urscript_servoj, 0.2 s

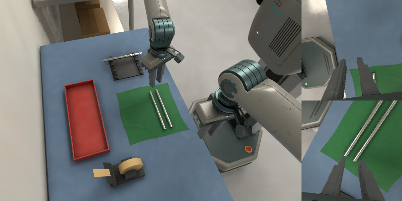R joints 98 25 -107 110 -88 75 -31, 546 -67 87, 1 1 -100, 91 41 1, 30. L joints 102 51 -95 125 -81 89 -17, 489 242 188, 0 0 -100, 100 0 0, 24. Torso joints 673. Base. Camera 757 425 756, -20 -51 -84, -95 30 5
servoj([1.7074, 0.4308, -1.8605, 1.9124, -1.5425, 1.3023, -0.5358]) # right
rq_move(196) # right
servoj([1.7869, 0.8963, -1.6603, 2.1850, -1.4186, 1.5600, -0.2916]) # left
rq_move(208) # left
set_torso([0.673])
set_base([0.000, 0.000, 0.0000])

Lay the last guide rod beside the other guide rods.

servoj([1.7257, 0.6016, -1.8665, 1.9386, -1.5273, 1.3325, -1.0722]) # right
servoj([1.7878, 0.8969, -1.6601, 2.1848, -1.4177, 1.5611, -0.2920]) # left
set_base([0.000, 0.000, 0.0006])
